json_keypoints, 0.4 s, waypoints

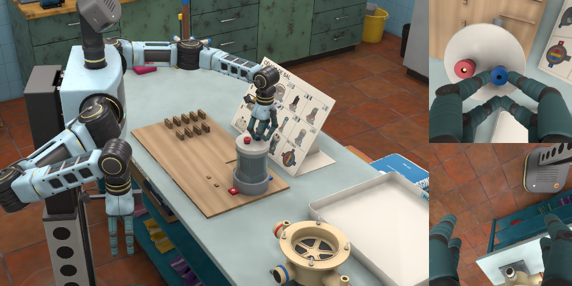R 132 -491 318, 0 0 -100, 0 100 0, 112, tips 19 -66 131, 19 66 131, -19 66 131, -19 -66 131. L 579 71 225, -1 0 -100, 80 60 0, 17, tips 19 15 130, 19 -19 131, -19 -5 127, -19 6 127. Base. Camera 248 -1570 1248, 8 84 -53, 100 -10 0
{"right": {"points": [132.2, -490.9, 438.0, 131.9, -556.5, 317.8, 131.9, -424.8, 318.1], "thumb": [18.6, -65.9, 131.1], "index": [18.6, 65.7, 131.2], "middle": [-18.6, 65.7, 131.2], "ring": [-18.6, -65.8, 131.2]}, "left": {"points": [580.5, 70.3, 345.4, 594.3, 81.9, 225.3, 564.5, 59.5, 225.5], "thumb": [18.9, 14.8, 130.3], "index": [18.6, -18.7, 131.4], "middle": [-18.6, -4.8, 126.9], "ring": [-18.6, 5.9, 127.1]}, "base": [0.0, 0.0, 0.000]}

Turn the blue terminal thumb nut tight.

{"right": {"points": [132.1, -490.6, 438.1, 131.9, -556.2, 318.0, 131.9, -424.5, 318.2], "thumb": [18.6, -65.8, 131.2], "ring": [-18.6, -65.7, 131.2]}, "left": {"points": [578.3, 68.2, 345.4, 587.1, 74.6, 225.3, 567.3, 63.2, 225.4], "thumb": [18.9, -1.9, 122.5], "index": [18.6, 9.4, 117.3], "middle": [-18.6, 9.1, 119.0], "ring": [-18.6, -8.0, 119.1]}, "base": [-0.1, -0.2, 0.000]}
